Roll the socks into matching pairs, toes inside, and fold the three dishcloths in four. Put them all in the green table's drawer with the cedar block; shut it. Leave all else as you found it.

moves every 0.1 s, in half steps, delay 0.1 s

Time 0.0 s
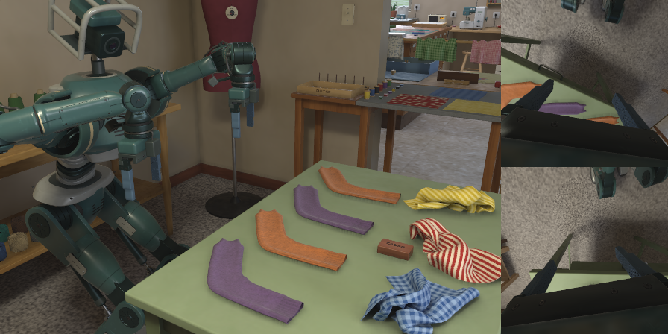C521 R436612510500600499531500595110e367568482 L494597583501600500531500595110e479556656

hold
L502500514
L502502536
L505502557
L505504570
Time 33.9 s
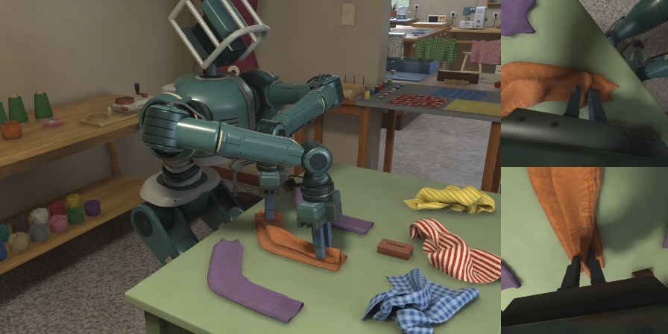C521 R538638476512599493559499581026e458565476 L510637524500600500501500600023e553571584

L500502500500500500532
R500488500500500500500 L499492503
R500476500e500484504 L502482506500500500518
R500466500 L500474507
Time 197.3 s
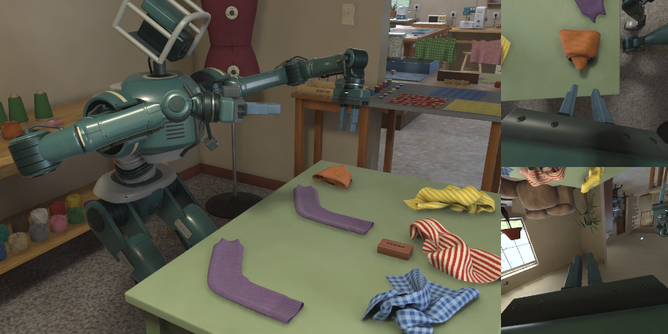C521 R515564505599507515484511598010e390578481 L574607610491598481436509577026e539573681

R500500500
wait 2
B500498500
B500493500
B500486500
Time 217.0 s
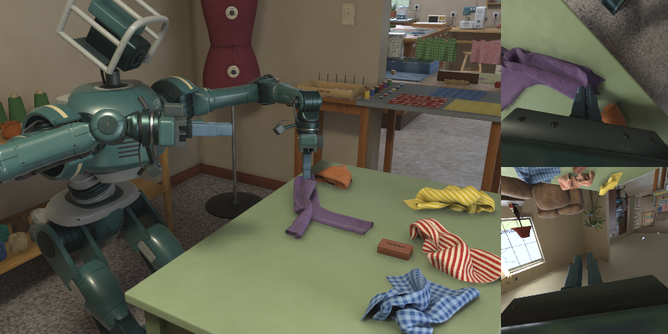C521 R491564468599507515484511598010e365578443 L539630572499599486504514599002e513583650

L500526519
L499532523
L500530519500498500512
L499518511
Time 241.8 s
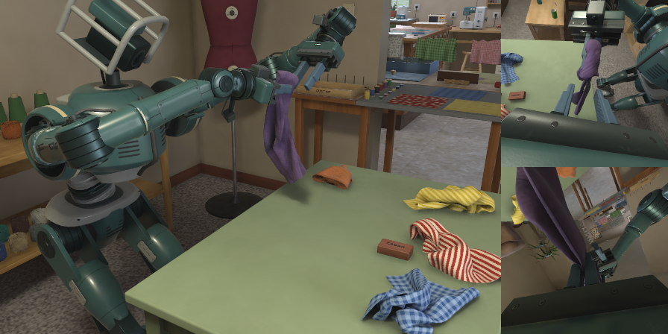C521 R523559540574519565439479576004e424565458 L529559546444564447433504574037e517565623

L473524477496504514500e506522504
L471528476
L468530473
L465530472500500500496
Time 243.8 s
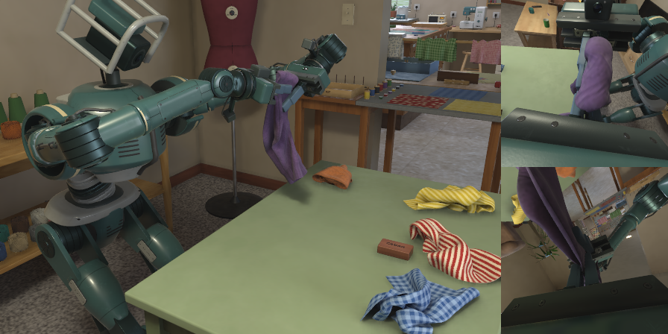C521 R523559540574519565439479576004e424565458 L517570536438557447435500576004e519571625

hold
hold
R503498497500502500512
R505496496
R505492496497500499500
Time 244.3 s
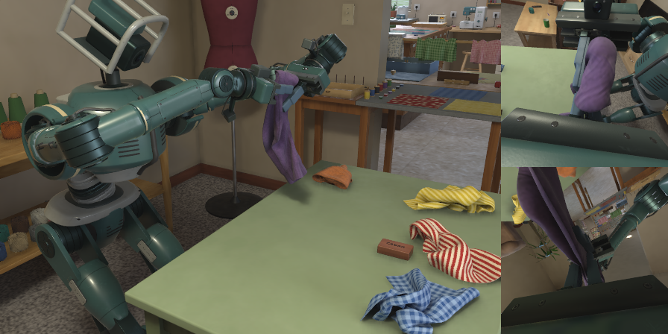C521 R523559539575519564439479577016e424565458 L517570536438557447435500576004e519571625

R504486499
R504478501
R503472503497500499500
R504470505
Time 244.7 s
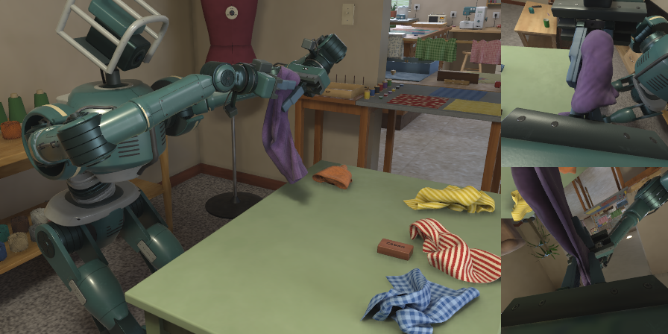C521 R524555539574519564439481577016e425564459 L517570536438557447435500576004e519571625

R504470505499498498500
R504478505499498498500
R503484503499500498484
R499492504
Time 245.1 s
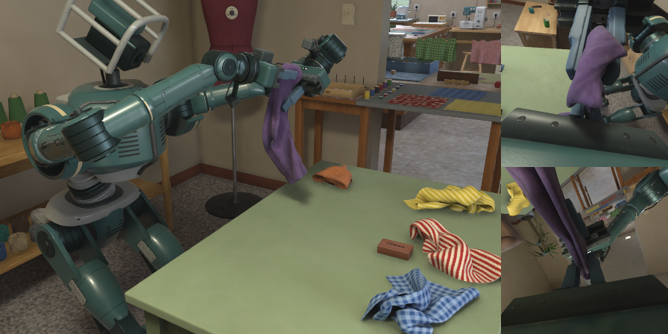C521 R525550540574519564438482577015e427562461 L517570536438557447435500576004e519571625

R497498505
hold
hold
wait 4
L501498502500500500530
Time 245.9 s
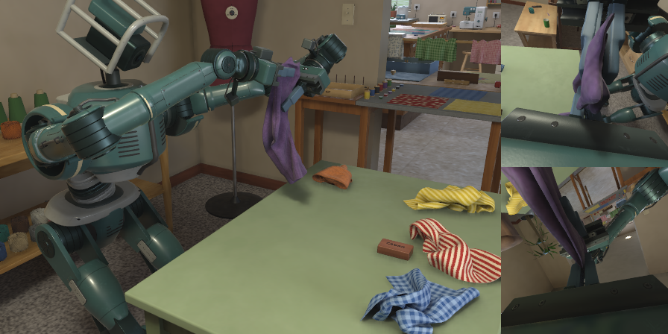C521 R524550541574519564438482577004e427562461 L517570536438557447435500576004e519571625

L503496503500500500531
L511486509
L520476514
L530464526
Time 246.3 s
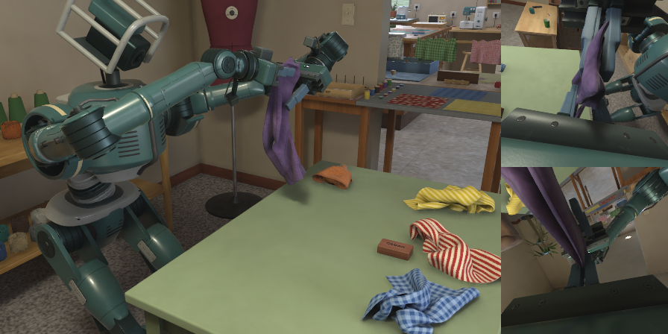C521 R524550541574519564438482577004e427562461 L519567538438557447435500576034e519570624

R500500500501500502500 L539458533
R501502502510502509500 L542464537
R501504504521504518500 L541474535
R503508503527504523500 L540490537503496497500
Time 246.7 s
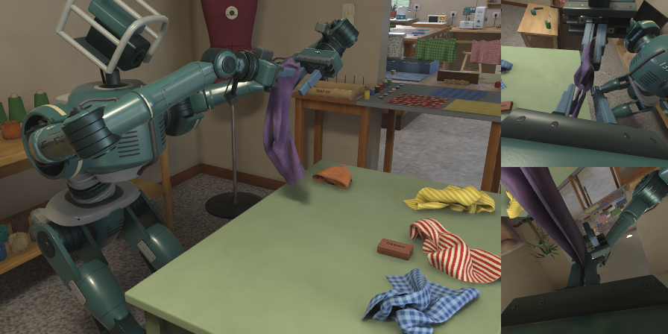C521 R525550541574519564441473576004e427562461 L528560545438557447435500576035e518566622

R503508503527504525500 L539506540504492494500
R505508503527504525500e499494503 L539522542506490494500
R504506505528506526500e499492503 L542530543506490494500
R503506503527506525500 L542538543506490494500
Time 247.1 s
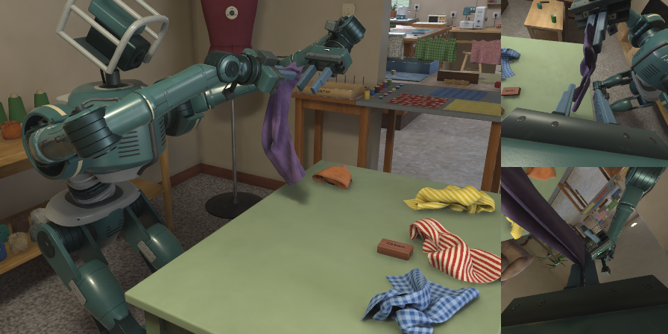C521 R525552542573519566451448570004e427561462 L536563554444562445430500572035e518567626

R503508503527504525500 L542542543506490494497
R503508503527504525500 L541548545509490495500
R503506503527506525500 L540548543509492495500
R503506503528506526500 L538550544506492494500
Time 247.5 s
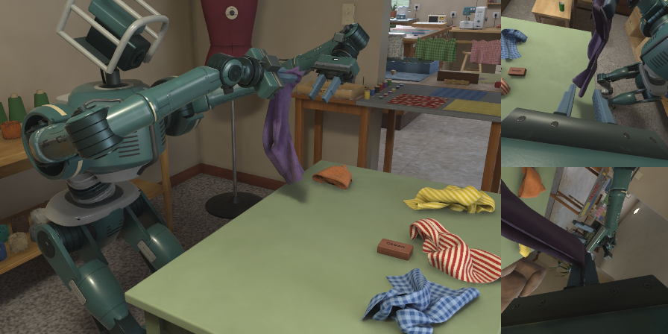C521 R526553543572519567464428559004e428562462 L545573563450567445425499566032e517570632

R503508503525504525500 L535548541506490494500e495510529
R503508503525504525500e499494503 L534548539506490494500e494508527
R503508503525506525500 L533542535506490494497
R503506503525506525500 L527536531506490494497
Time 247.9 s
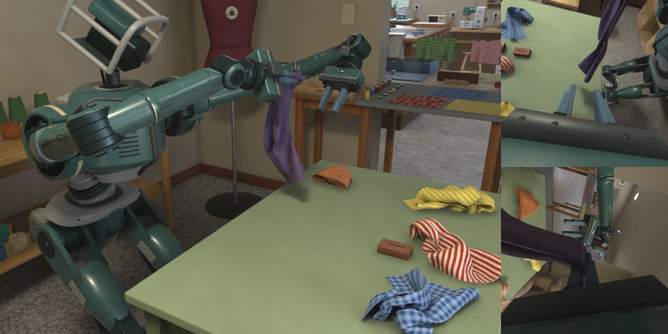C521 R527555543571520568481413545004e428561463 L552582571457571445421500561031e516572637

R503508503528506526500 L524530526506492494500
R503508503528506526500 L513516514505496496500
R503508503526506527500 L506506504
R501506504525506525500
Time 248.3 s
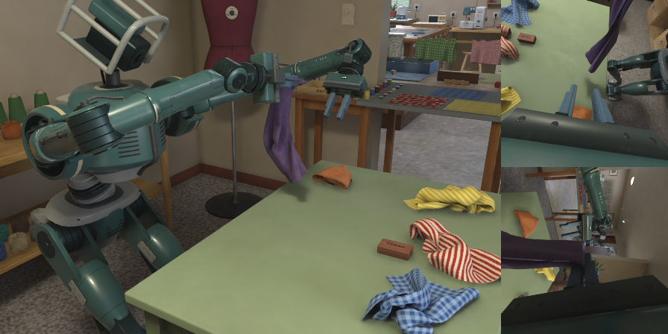C521 R527556544570520569500404527004e428560463 L556586575461574445418500558029e516573639

R501508504525506525500
R503508501525506525500
R503508503525506525500
R503508503526506527500
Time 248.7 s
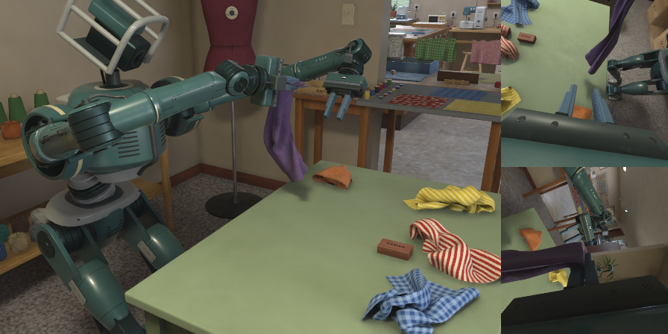C521 R528558544569519570519402508004e429559464 L556586575461574445419500558029e516573639

R503508503526506527500
R503506501525506525500
R503506501527506525500
R503508501526506527500
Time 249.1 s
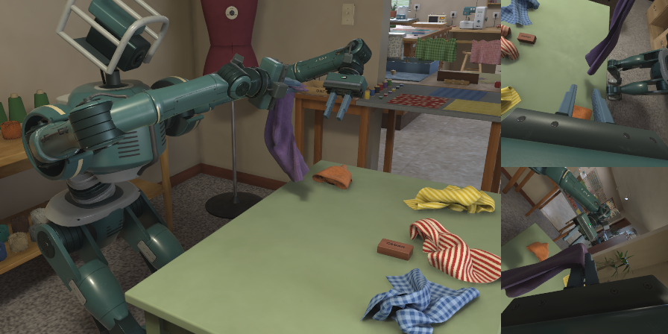C521 R528560545569519570537408489004e429559464 L556586575461574445419500558029e516573639

R503510503526506527500
R503508503526506527500
R501508502526506527500
R501506502525506525500
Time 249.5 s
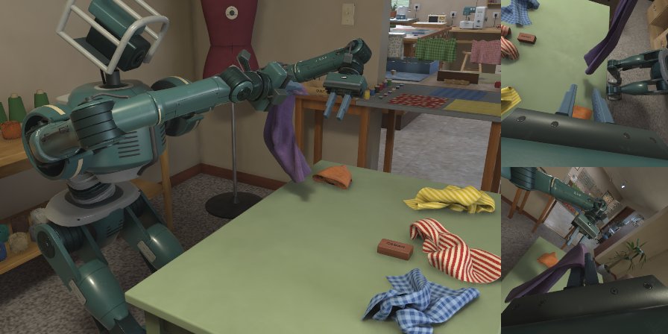C521 R529562545568519571554421470004e429559465 L556586575461574445419500558029e516573639

R503506501525508525500
R503508503526508527500e499488504
R503508503526506527500e499490504
R503510501526506527500
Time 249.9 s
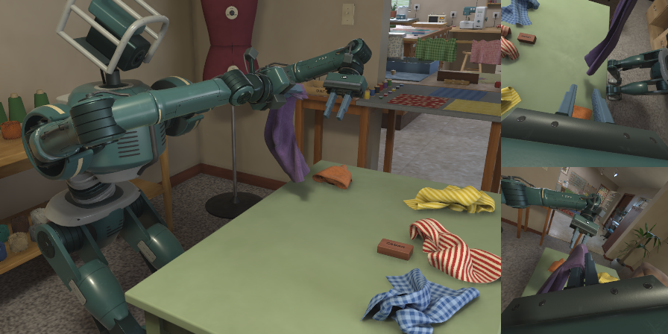C521 R529563546568519571565439454004e429557465 L556586575461574445419500558029e516573639

R503508501525506525500
R501508502524506528500
R501510504524506528500
R503508501525508525500
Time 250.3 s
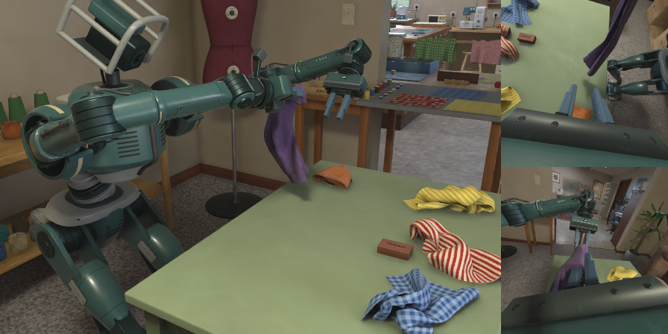C521 R530565546567519572572463442004e429557466 L556586575461574445419500558029e516573639

R503508501525508525500
R503508501526506527500
R503508501524506528500
R503510501524508528500
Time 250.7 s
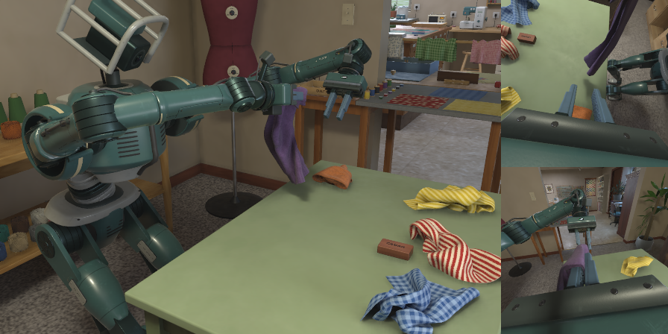C521 R530567547567519572574489434004e430556466 L556586575461574445419500558029e516573639

R503508501526508527500
R501510502526506527500
R503510501526506527500
R503510503524506526500
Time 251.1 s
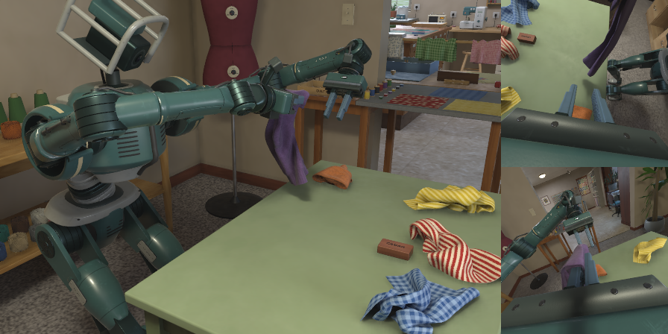C521 R531569547567519572570516430004e430556467 L556586575461574445419500558029e516573639

R503510503524508526500
R501508502526508527500
R501508502526506527500
R503510501524506528500
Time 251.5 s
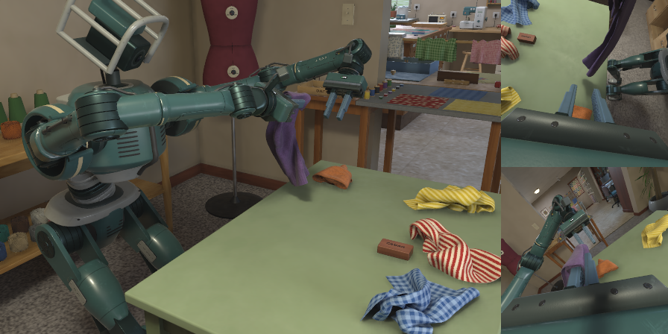C521 R531571547568519571561541432004e430556467 L556586575461574445419500558029e516573639

R503510501524506528500
R501508502526508527500
R502508499526508527500
R503510501526508527500
